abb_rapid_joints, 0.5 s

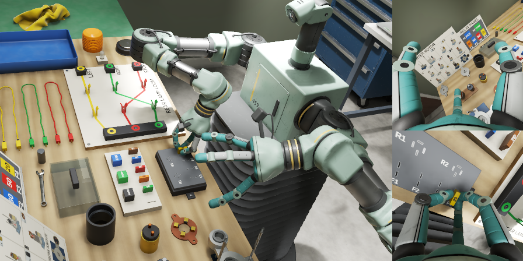R joints 94 14 -89 135 -143 123 -8, 359 -31 51, 30 -4 -95, -8 -100 1, 8, tips 0 -18 146, 7 6 146, -7 6 145. L joints 99 78 -58 119 -109 68 -84, 511 319 368, 84 -42 -35, -43 -90 6, 142, tips 0 82 147, 71 -41 147, -71 -41 147. Torso joints 284. Base. Camera 886 800 971, -43 -63 -65, -88 44 16
T_ROB_R: MoveAbsJ [93.8,14.4,-89.4,135.2,-143.3,123.3,-8.4], vmax, fine, tool0;
T_ROB_R: g_MoveTo 8.4;
T_ROB_R: Set_thumb [0.0,-17.6,145.6];
T_ROB_R: Set_index [7.1,5.9,146.3];
T_ROB_R: Set_middle [-7.5,6.1,145.1];
T_ROB_L: MoveAbsJ [98.6,77.7,-58.3,118.5,-109.1,67.6,-83.7], vmax, fine, tool0;
T_ROB_L: g_MoveTo 142.1;
T_ROB_L: Set_thumb [0.0,82.0,146.6];
T_ROB_L: Set_index [71.1,-41.0,146.5];
T_ROB_L: Set_middle [-71.1,-41.1,146.5];
Set_torso [283.8];
Set_base [0.0,0.0,0.0];

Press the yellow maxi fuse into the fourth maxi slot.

T_ROB_R: MoveAbsJ [95.4,14.4,-87.6,134.8,-141.1,123.9,-9.2], vmax, fine, tool0;
T_ROB_R: g_MoveTo 24.5;
T_ROB_R: Set_thumb [0.0,-20.5,146.5];
T_ROB_R: Set_index [17.1,10.0,146.6];
T_ROB_R: Set_middle [-16.4,9.8,146.3];
T_ROB_L: MoveAbsJ [98.6,77.8,-58.3,118.6,-109.0,67.5,-83.7], vmax, fine, tool0;
